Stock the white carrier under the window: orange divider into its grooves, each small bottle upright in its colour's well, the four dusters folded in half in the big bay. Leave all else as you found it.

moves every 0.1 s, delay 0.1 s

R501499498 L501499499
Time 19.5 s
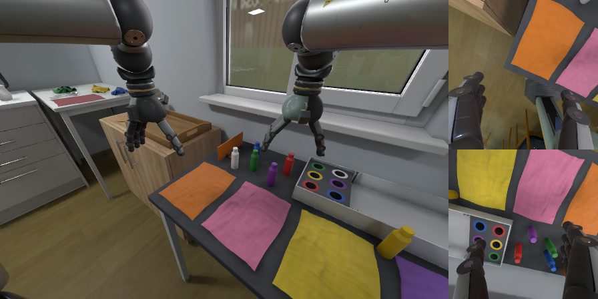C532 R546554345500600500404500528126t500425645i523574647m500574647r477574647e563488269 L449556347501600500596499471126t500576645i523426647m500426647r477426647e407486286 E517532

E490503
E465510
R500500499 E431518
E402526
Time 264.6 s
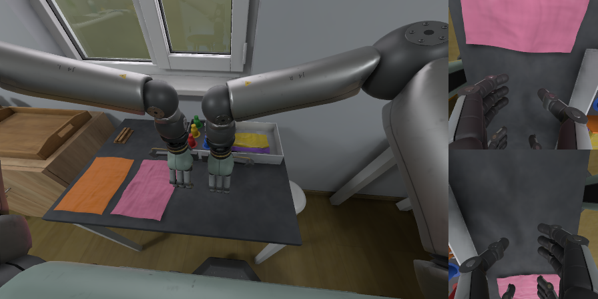C548 R496617322500600498488498401049t500466645i523533647m500532646r477532647e564519311 L465617326500600499512501599049t500534645i523467647m500467647r477467647e401515309 E505548

hold
L502499499
R502500499
L502499499
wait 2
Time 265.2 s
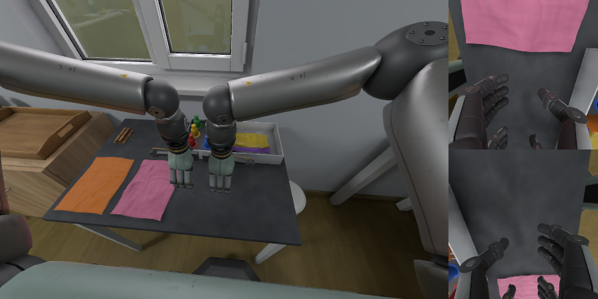C548 R496617322500600498488498401049t500466645i523533647m500532646r477532647e565519311 L465617326500600499512501599049t500534645i523467647m500467647r477467647e401515310 E505548

hold
B500503500
B500512500
B500526500
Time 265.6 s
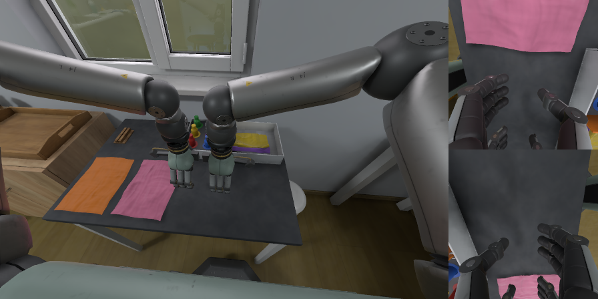C548 R496617322500600498488498401049t500466645i523533647m500532646r477532647e563519311 L465617327500600499512501599049t500534645i523467647m500467647r477467647e400515310 E505548

B500540500
B501550500
B501556500
B500559500
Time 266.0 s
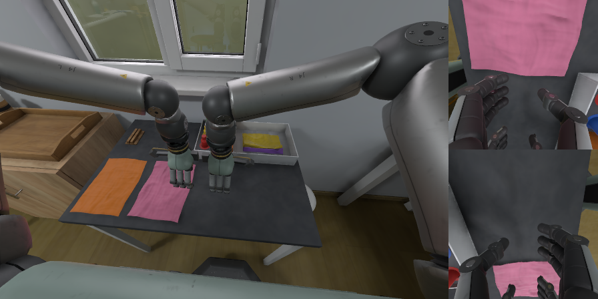C548 R496617322500600498488498401049t500466645i523533647m500532646r477532647e565519311 L465617327500600499512501599049t500534645i523467647m500467647r477467647e401515310 E505548

B500560500
B501557500
B501551500
B500541500
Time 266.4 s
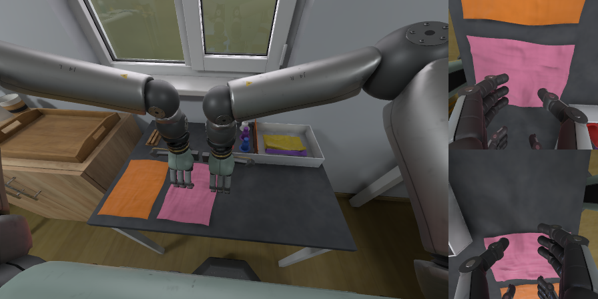C548 R497617322500600498488498401049t500466645i523533647m500532646r477532647e566519311 L465617327500600499512501599049t500534645i523467647m500467647r477467647e402515310 E505548

B500531500
B500518500
hold
hold
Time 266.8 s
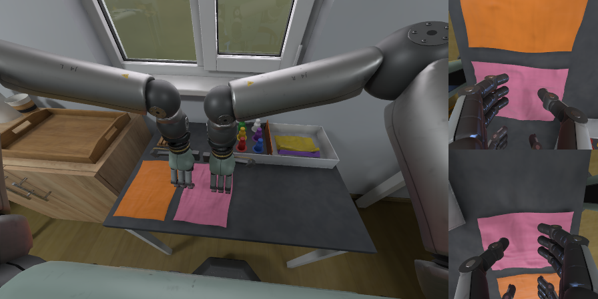C548 R497617322500600498488498401049t500466645i523533647m500532646r477532647e567519311 L466617326500600499512501599049t500534645i523467647m500467647r477467647e403515310 E505548

hold
hold
hold
hold
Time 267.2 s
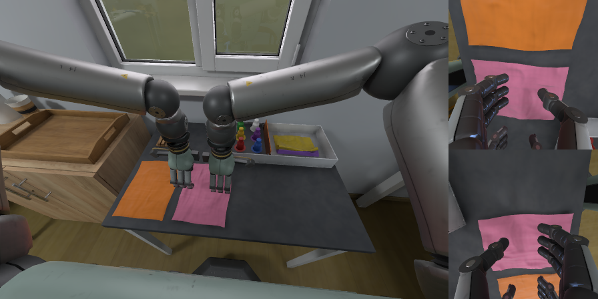C548 R496617322500600498488498401049t500466645i523533647m500532646r477532647e565519311 L465617327500600499512501599049t500534645i523467647m500467647r477467647e401515310 E505548

hold
hold
R501501498 L501501498
R500504497 L500503497
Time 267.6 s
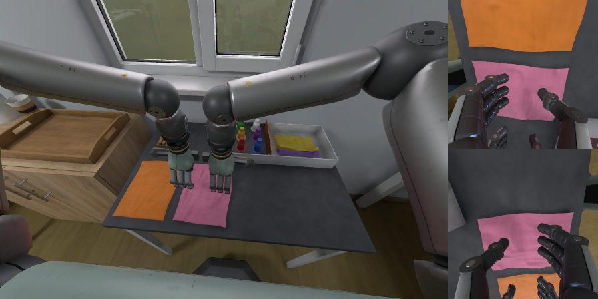C548 R496617322500600498488498401049t500466645i523533647m500532646r477532647e565519311 L465617326500600499512501599049t500534645i523467647m500467647r477467647e401515310 E505548

R500507495 L500507495
R500510493 L500510493
R500513492 L500513492
R500514492 L500514492
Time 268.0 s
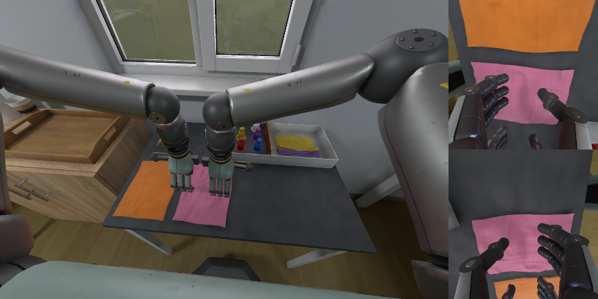C548 R496622319500600498488498401049t500466645i523533647m500532646r477532647e564522312 L465622324500600499512501599049t500534645i523467647m500467647r477467647e401518311 E505548

R500514492 L500514493
R500514492 L500514492
R500514493 L500514492
R500515492 L500514492
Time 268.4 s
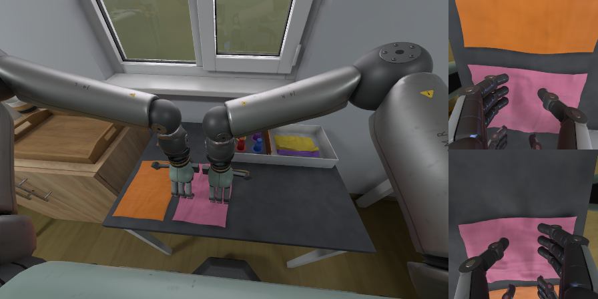C548 R496628316500600498488498401049t500466645i523533647m500532646r477532647e563526314 L464628321500600499512501599049t500534645i523467647m500467647r477467647e401522313 E505548

R500514494 L500513494
R500513496 L501512496
R500509498 L501509497
R501505498 L501505498
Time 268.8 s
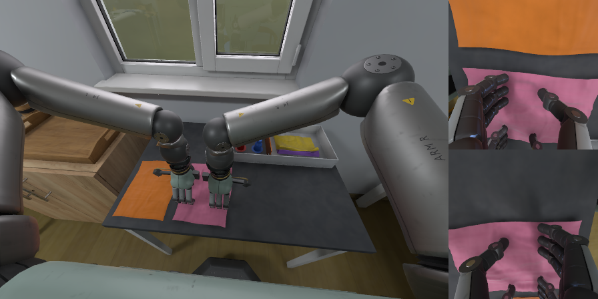C548 R495634315500600498488498401049t500466645i523533647m500532646r477532647e562530315 L464634319500600499512501599049t500534645i523467647m500467647r477467647e402526314 E505548

L500502499
R501500499
hold
L501499499
hold
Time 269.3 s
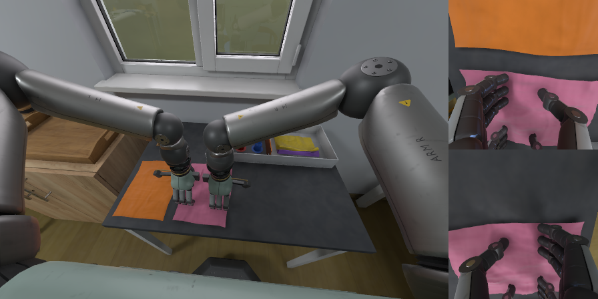C548 R495634315500600498488498401049t500466645i523533647m500532646r477532647e562531315 L464634319500600499512501599049t500534645i523467647m500467647r477467647e402526314 E505548

R501500499 L501500499
R501501499 L501501499
R500501499 L501501499
R500502499t500499500 L501501499
L501502499
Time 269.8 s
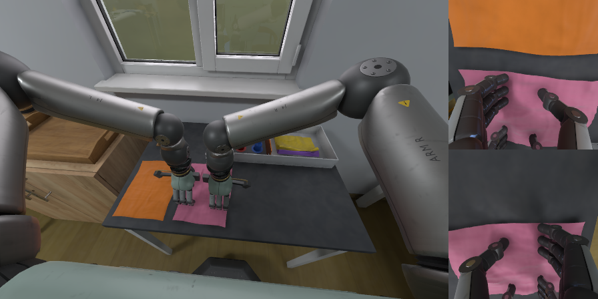C548 R495635315500600499488499401048t500466645i523533647m500532646r477533647e562531315 L464635320500600499512501599049t500534645i523467647m500467647r477467647e402527315 E505548

R501501499 L501502499499501500500
L501501499
Rr500501500
Lt500501500
Rt500498500
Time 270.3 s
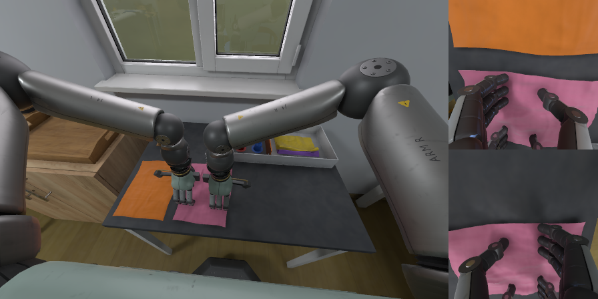C548 R495635315500600499488499401049t500466645i523533647m500532646r477533646e562531315 L464635320500600499512501599049t500534645i523467647m500467647r477467647e402527315 E505548

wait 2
Rt500503500i500497500m500497500r500497500 Lt500497500i500504500m500504500r500504500
R500502499t500504500i500495500m500495500r500495500 Lt500495500i500505500m500505500r500505500
Li500505500m500505500r500505500
R501501499t500505500i500495500m500495500r500495500 Li500505500m500505500r500505500
Ri500495500m500495500r500495500 Lt500495500i500506500m500505500r500505500
Rt500505500i500495500m500495500r500495500 L500502498t500499500m500505500r500505500
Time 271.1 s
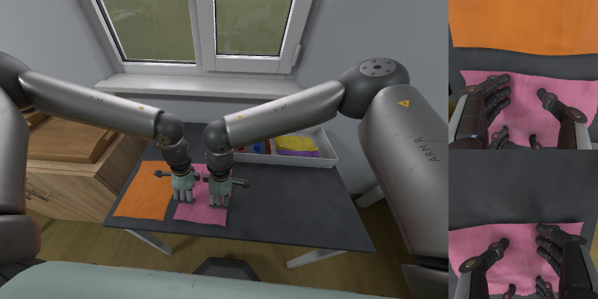C548 R495635315500600499488499401042t500467645i523529647m500527646r477529647e562531315 L464635320500600499512501599042t500533645i523471647m500473647r477472647e402527315 E505548

Rt500499500i500495500m500495500r500495500 Li500506500m500505500r500506500
Rt500499500i500495500m500495500r500495500 L500501498i500506500m500505500r500506500
Ri500495500m500495500r500495500 Li500506500m500505500r500506500
Ri500495500m500496500r500495500 Lt500499500i500506500m500505500r500506500
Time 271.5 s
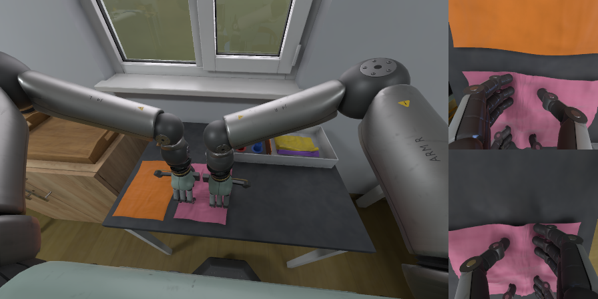C548 R495635315500600499488499401037t500467645i523525647m500522646r477525647e562531315 L464635320500600499512501599037t500533645i523475647m500479647r477478647e402527315 E505548

Ri500494500m500496500r500494500 Li500507499m500505500r500506500
Ri500494500m500496500r500494500 Li500507499m500505500r500506500
Ri500494499m500496500r500494499 Lt500499500i500502499m500505500r500506500
Ri500493499m500495500r500494499 Lm500505500r500506500
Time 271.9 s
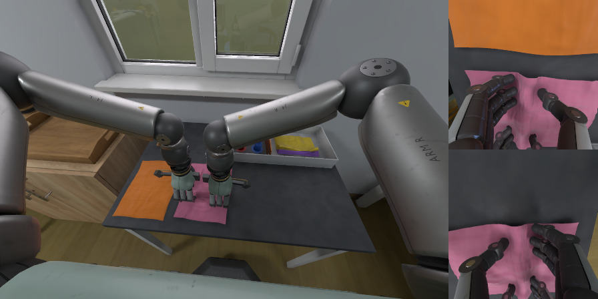C548 R495635315500600498488498401033t500466645i523522647m500517646r477522647e562531315 L464635320500600499512501599032t500534645i523480647m500484647r477484647e402527315 E505548

Ri500498499r500494499 Lm500505500r500507500
Rm500495500r500495500 Lm500505500r500502499
Rm500495500r500496500 Lm500505500
Rm500495500r500496500 Lm500505500
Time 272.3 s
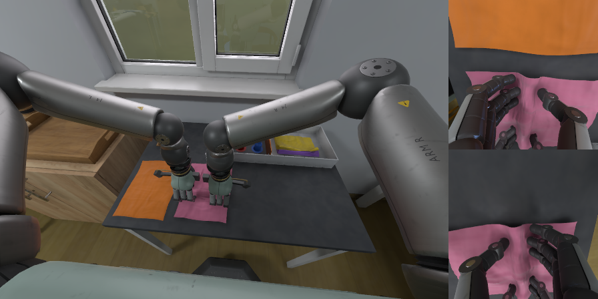C548 R495635315500600499488499401028t500467645i523520647m500512646r477515646e562531315 L464635320500600498513502599026t500534645i523478647m500490647r477486648e402527315 E505548

Rm500495500r500495500 Lm500506500
Rm500495500 Lm500506500
Rm500494500r500495500 Lm500504499
Rm500499499r500495500 Lt500492499i500504499m500505498r500504499
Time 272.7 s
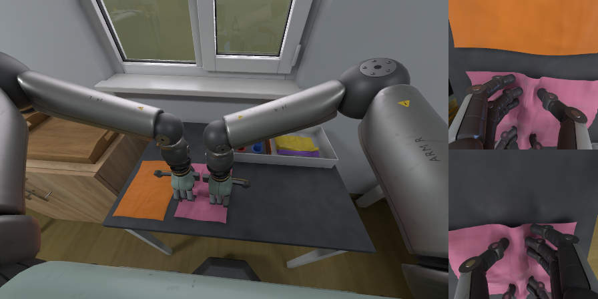C548 R495635315500600498488498401025t500467645i523520646m500510647r477511647e562531316 L464635320500600498513502599023t500533645i523478647m500493648r477487647e402527315 E505548

Rr500495500 Lt500483496i500508498m500509496r500508497
Rm500500499r500495500 Lt500477493i500512497m500511495r500511496
Rr500495500 Lt500479493i500510497m500510495r500510496
Rt500503500i500499500m500499500r500498499 Lt500485495i500509498m500508497r500509498
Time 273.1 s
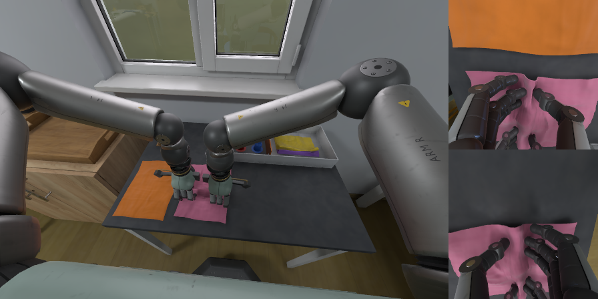C548 R495635315500600498488498401024t500467645i523520646m500509646r477507647e562531315 L464635320500600498513502599000t500519642i523486645m500501644r477495644e402527315 E505548

R501501500t500512498i500494499m500494498r500494497 L501500499t500489497i500507499m500509498r500507499
Rt500520495i500490497m500490496r500490495 L501501499t500489496m500510497
Rt500522493i500489496m500489495r500489495 L501502499t500488496i500504499m500511496r500504499
Rt500518494i500490497m500490497r500490497 Lt500487495i500503499r500503499
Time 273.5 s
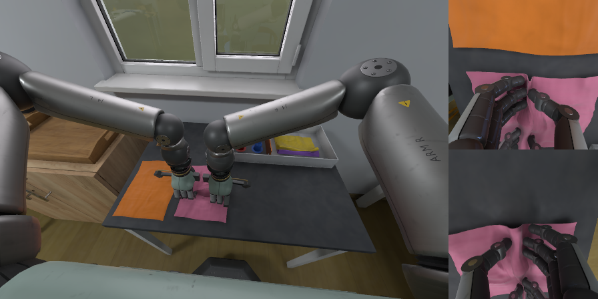C548 R495635315500600498488498401007t500478643i523514645m500503644r477501644e562531315 L464635319500600498513502599000t500517642i523494643m500500645r477503642e402527315 E505548

R500500499t500512496i500492498m500493498r500492498 L501502499
R500501499m500492498r500494499 L501501499i500502500r500502500
R501501499t500511497i500496500m500490497r500495499 Lt500487495
R501501499t500511496i500497500m500489497 Lr500502500
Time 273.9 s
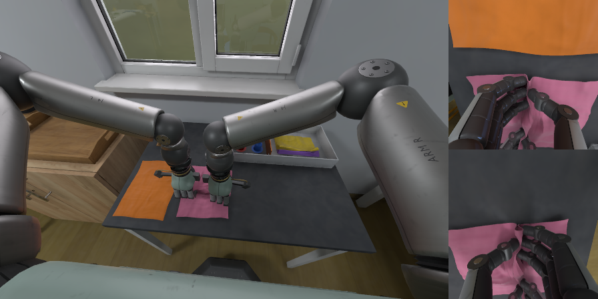C548 R495635315500600498488498401000t500484641i523505642m500502645r477493643e562531315 L464635320500600498513502599000t500516642i523497642m500500646r477505642e402527315 E505548

Ri500497500 Lt500486495i500501500
Rt500513495i500497500m500488496 Lr500502499
Lt500486494i500502500r500502499
Ri500498500 Lr500503499
Rt500514494 Lt500486494
Rm500488495
hold
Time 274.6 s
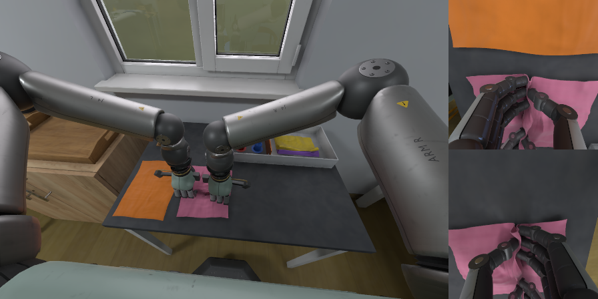C548 R495635315500600498488498401000t500484643i523500643m500501646r477493643e562531315 L464635320500600499513501599000t500515643i523499643m500499646r477506642e402527315 E505548

Lt500485494
hold
R501501500 L500501499
R501499500 L500499499i500501500
R501495500 L500495498r500503499
R502490499i500499500 L500490499
R502485499t500514494 L501484499501499500500
R501480499501501500500 L501480499t500486493i500501499
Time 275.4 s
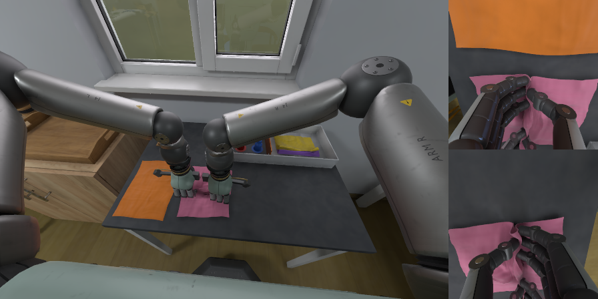C548 R495632315500600498488498401000t500484643i523500643m500502646r477493643e562529314 L464632319500600498512502599000t500514643i523500643m500498647r477506643e401525313 E505548

R501475500 L501476500
R502472500501500500500 L501472500
R504470500t500514494 L503469501501500500500
R505468501501500500500e506471489 L505468501e502479491
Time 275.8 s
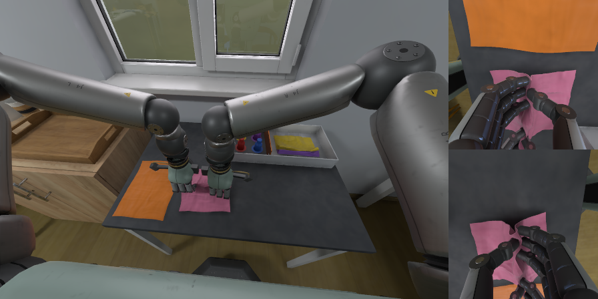C548 R496622315500600500488500401000t500485643i523500643m500502647r477493643e565522312 L465621320500600499512501599000t500514643i523501642m500498647r477506643e400518310 E505548

R508467503502500500500e506465485 L507467501501500501500
R510468503e510472486 L509468502502499501500
R512469504501499500500 L511469503502499500500
R513470504501499500500 L513470504
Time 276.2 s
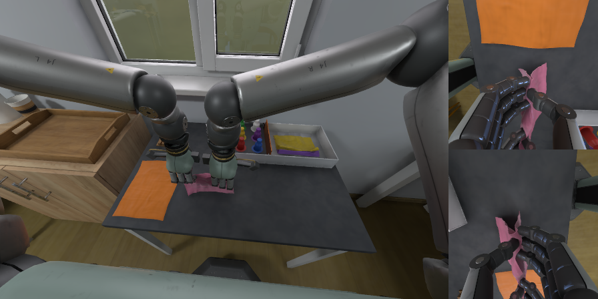C548 R499607317500600502488502401000t500485643i523500643m500502647r477493643e569509306 L468607321500600502511498599000t500514643i523501642m500498647r477506643e402509307 E505548

R515473505e513480487 L514473505501499500500e512481495
R518477507502500500500e513476483 L517476507502499500500e518476494
R522482509503500500500e516482484 L521482509502499500500e522481498
R525487511502499499500i500499500 L525487510502500500500
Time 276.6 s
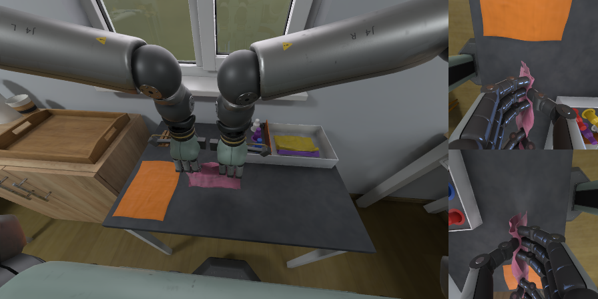C548 R506597320500600504489504401000t500485643i523500643m500502647r477493643e576501300 L475597324500600504510496599000t500514643i523501642m500498647r477506643e409501304 E505548

R528491513502499499500 L528491512503500500500
R529493514503500500500 L529493513503499499500
R529493513503500500500 L529494513503499499500
R530492513 L530493513
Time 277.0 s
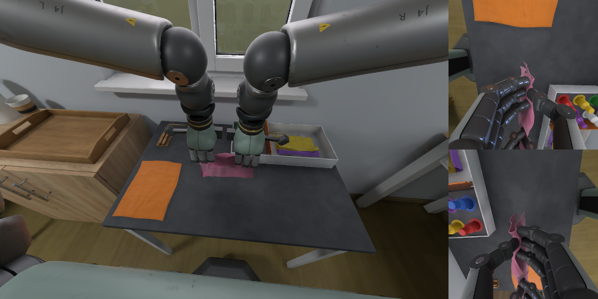C548 R517593326500600508490508401000t500485643i523499643m500502647r477493643e586499295 L486592330501600508509492599000t500514643i523501642m500498647r477506643e420498307 E505548

R529493513502500499500 L529494513503500500500
R528493513503500499500 L528494513
R525494511503500500500e516498490 L525495512503500499500e525497502
R522495510502500500500 L521495510
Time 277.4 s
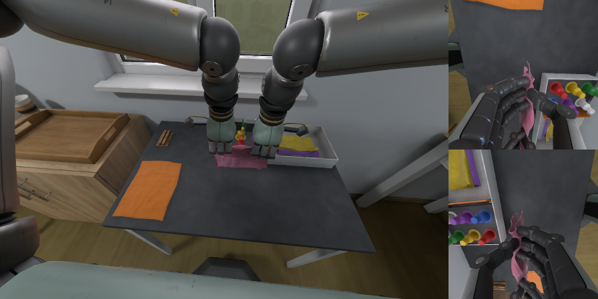C548 R529590332501599511491511401000t500485643i523499643m500502647r477493643e594499291 L499590336500599511509489599000t500514643i523501642m500498647r477506643e432497309 E505548

R518495508502500499500 L517496507502499500500
R514496506 L514497506
R510497504501500500500 L509497504501500499500
R506498503 L505498502501500499500
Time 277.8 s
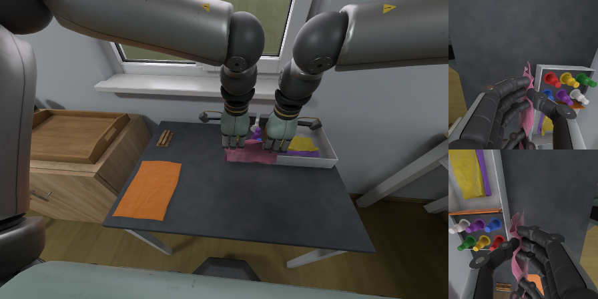C548 R537589336501599513491513401000t500485643i523499643m500502647r477493643e598499288 L506588340500599513509487599000t500514643i523501642m500498647r477507643e438497309 E505548

R502498501 L502499501
hold
hold
L499499499
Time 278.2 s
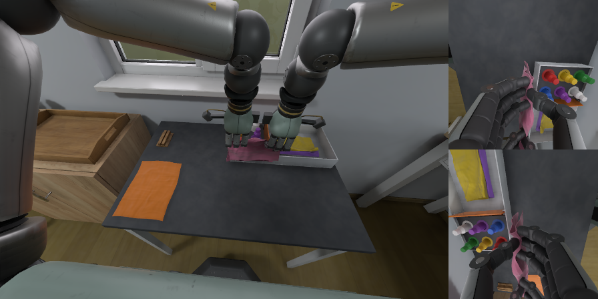C548 R538588337501599514491514401000t500485643i523499643m500502647r477493643e598499288 L507588341501599514509486599000t500514643i523501642m500498647r477507643e439497309 E505548

hold
hold
hold
R499499499 L498499499
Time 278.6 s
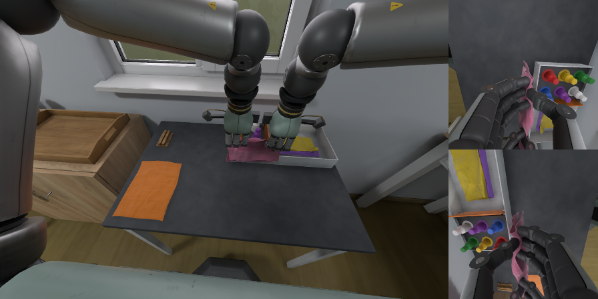C548 R538588337501599514491514401000t500485643i523499643m500502647r477493643e598499288 L507588341501599514509486599000t500514643i523501642m500498647r477507643e439497309 E505548

L497499499
hold
hold
hold
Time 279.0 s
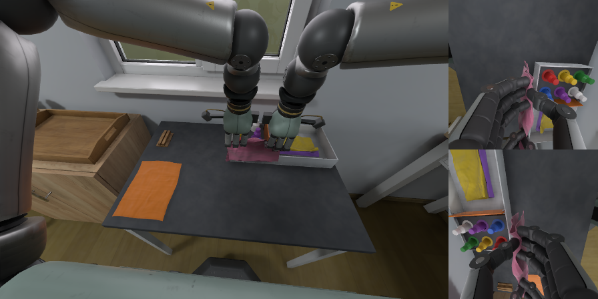C548 R538588337501599514491514401000t500485643i523499643m500502647r477493643e598499288 L507588341501599514509486599000t500514643i523501642m500498647r477507643e438497309 E505548

B500498500
B500491500
B500478500
R502500498 B500464501
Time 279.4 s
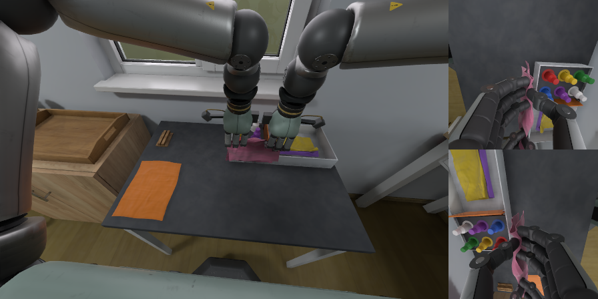C548 R538588337501599514491514401000t500485643i523499643m500502647r477493643e601499288 L507588341502599514509486599000t500514643i523501642m500498647r477507643e442497309 E505548

B501453501
B501445500
B501440500
B500439500
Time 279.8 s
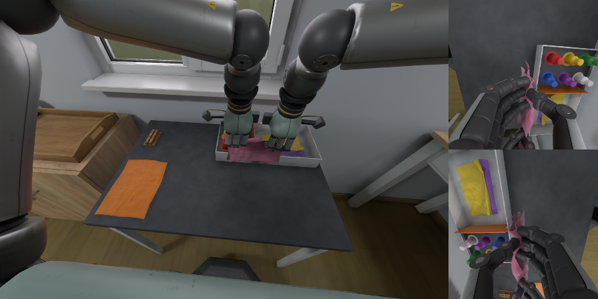C548 R538588337501599514491514401000t500485643i523499643m500502647r477493643e602499288 L507588341501599514509486599000t500514643i523501642m500498647r477507643e442497309 E505548

B500442500
B500446500
B501456501
B501466500
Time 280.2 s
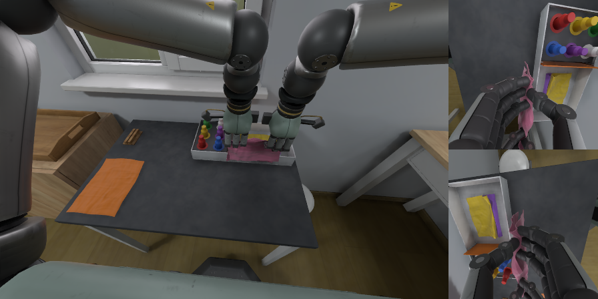C548 R537588337501599514491514401000t500485643i523499643m500502647r477493643e599499288 L506588341501599514509486599000t500514643i523501642m500498647r477507643e440497309 E505548

B500480500
B500492500
hold
hold
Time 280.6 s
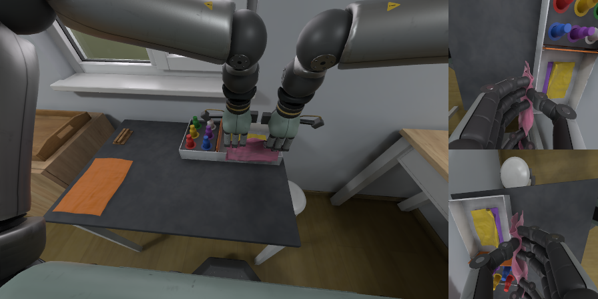C548 R537588337501599514491514401000t500485643i523499643m500502647r477493643e597499289 L506588341501599514509486599000t500514643i523501642m500498647r477507643e437497309 E505548

hold
hold
hold
R500499499
